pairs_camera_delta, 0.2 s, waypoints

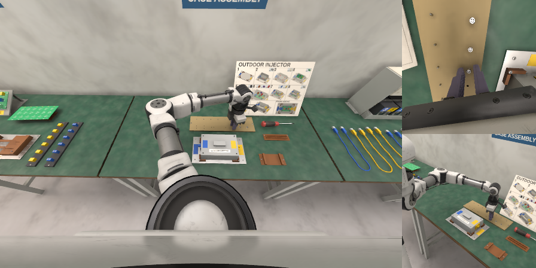R 186 -47 772, 1 58 82, 27 79 -56, 18. Base. Head 0 55. Camera 630, 0 -57 -82

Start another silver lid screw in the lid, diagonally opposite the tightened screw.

position x=+0 y=+0 z=+2 rotation rx=+0.1 ry=+0.0 rz=+0.1 grip=-13 | head pan=-0.1 tilt=+0.0
